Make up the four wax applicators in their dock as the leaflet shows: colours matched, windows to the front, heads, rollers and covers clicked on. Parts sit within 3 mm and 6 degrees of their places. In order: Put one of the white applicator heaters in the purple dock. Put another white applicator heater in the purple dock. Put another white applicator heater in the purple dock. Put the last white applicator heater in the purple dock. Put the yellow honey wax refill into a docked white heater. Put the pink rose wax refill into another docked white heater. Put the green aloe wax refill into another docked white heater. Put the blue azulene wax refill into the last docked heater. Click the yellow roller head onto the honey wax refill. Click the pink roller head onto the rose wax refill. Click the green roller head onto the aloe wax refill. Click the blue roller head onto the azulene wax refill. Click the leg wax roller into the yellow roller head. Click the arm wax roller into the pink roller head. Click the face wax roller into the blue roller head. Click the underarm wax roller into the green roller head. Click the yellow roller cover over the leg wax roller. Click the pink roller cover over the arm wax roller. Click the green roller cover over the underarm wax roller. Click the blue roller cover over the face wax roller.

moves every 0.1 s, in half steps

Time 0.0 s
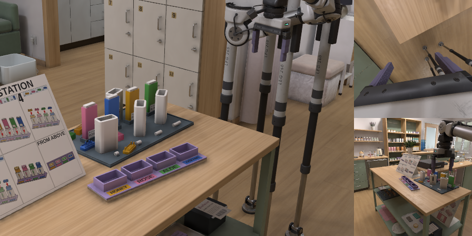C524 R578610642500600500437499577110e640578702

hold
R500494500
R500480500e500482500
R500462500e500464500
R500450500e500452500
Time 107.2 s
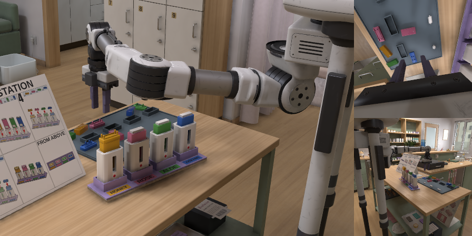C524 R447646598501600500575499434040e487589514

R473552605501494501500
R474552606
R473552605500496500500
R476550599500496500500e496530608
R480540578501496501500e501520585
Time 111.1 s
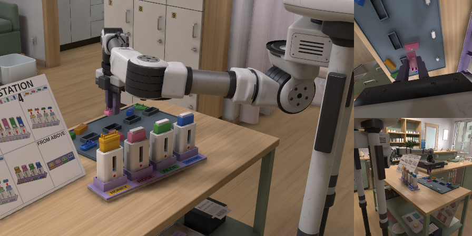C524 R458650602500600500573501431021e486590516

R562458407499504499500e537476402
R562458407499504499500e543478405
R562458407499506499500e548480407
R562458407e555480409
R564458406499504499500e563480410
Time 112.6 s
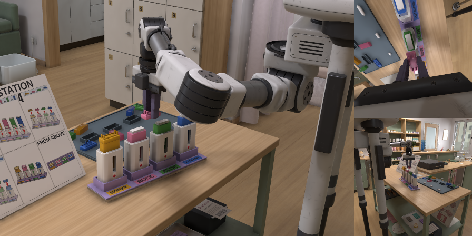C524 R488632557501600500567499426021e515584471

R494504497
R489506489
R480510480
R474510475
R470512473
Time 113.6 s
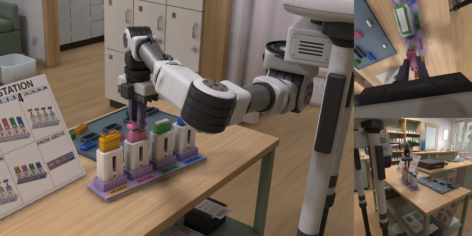C524 R479636549500600500567499426021e518587468

R500514500
R500514500
R500516500
R500518500
R500522500
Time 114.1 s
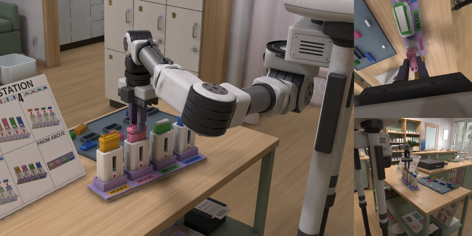C524 R479639549500600500567500426021e518589468

R500524500
R500528500
R499526499
R499528499
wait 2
R499518499
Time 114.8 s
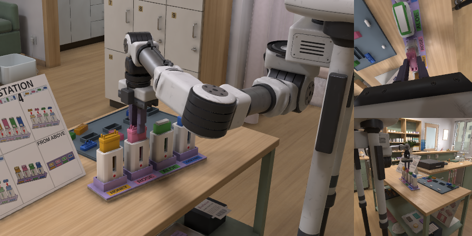C524 R479639549500600500567500426021e518590468

R499510499
R499506499
R500502500500500500514
hold
hold
hold
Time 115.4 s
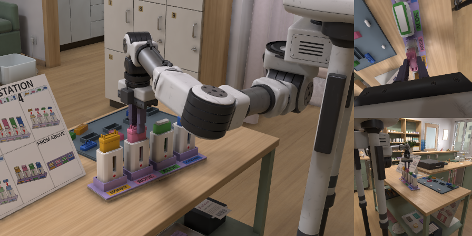C524 R479639549500600500567500426023e518590468

hold
hold
R500496500
R500480500e503482500
R499460501
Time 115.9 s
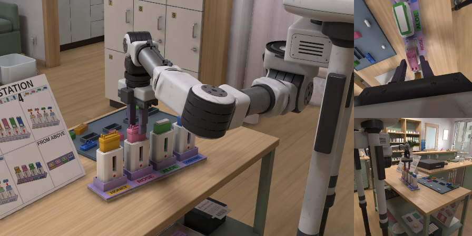C524 R479638549500600500567500426035e518589468

R500436511500502500500
R499426527500506500500
R498444557500514500500e460464544
R497478586500522500495e441476560
R496510608500528500500e426492579
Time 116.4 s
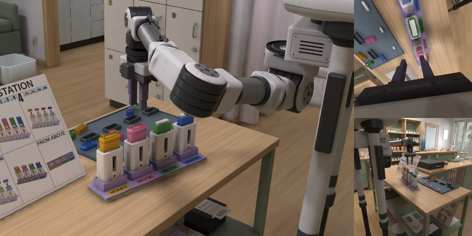C524 R479625556500600500563500422035e511581476

R494528615500530500500e423504587
R494538617500528500500e426510593
R496540616500528500500e433512597
R496540616500530500500e440516598
R494540615501530501500e447520600
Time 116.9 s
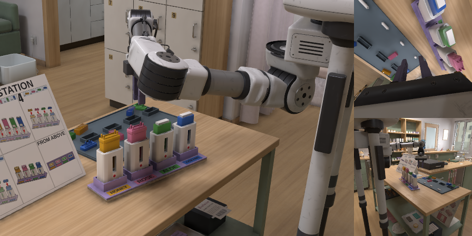C524 R478634588501600499539499408030e493583499

R493540616501528501500e453522605
R493538616503528500500e462518605
R496538616501530499500
R494540615501530501500
R496540616501530501500
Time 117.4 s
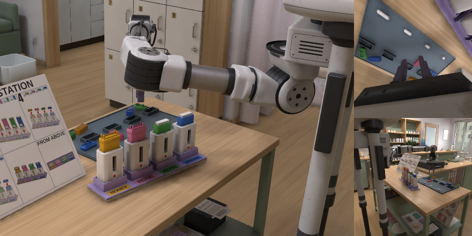C524 R477643616501600499514499401030e484588527

R493540616501528501500e490524613
R494540615500528500500e499518613
R494538615501528501500e506520612
R494538615501530501500e513526613
R494538615501530501500e521526616
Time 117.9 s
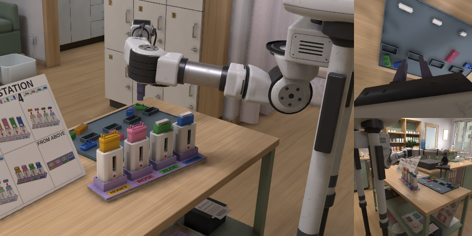C524 R476653645501600499489499401030e484594555

R494540615501528501500e530526618
R494540609501526501500e538522613
R495530588503522500500
R495522559501516501500
R496508530501508501500
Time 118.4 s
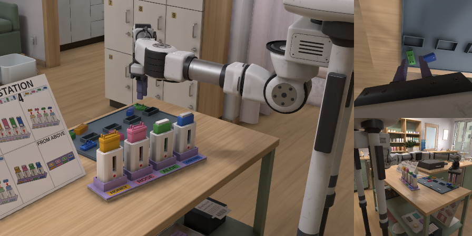C524 R475661669501600499469500405030e493599580

hold
R497500500
hold
hold
hold
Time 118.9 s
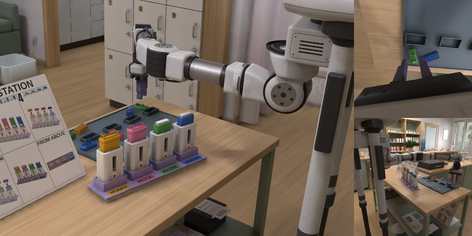C524 R475661670500600500468500405030e493600582

R500514500
R501528501500502500500
R501542501
R501544501
R500542500
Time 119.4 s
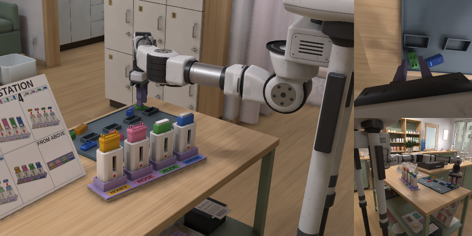C524 R475669670500600500467500406030e494604582

R500532500
R500520500
R500510500
R500504500
hold
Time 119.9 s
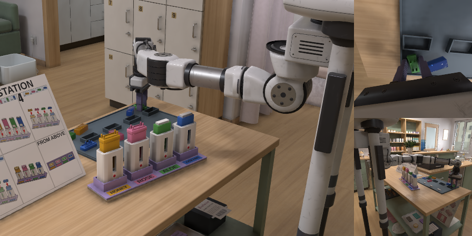C524 R475673670500600500467500406030e494606582

R500500500500500500470
hold
hold
hold
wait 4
R501484499
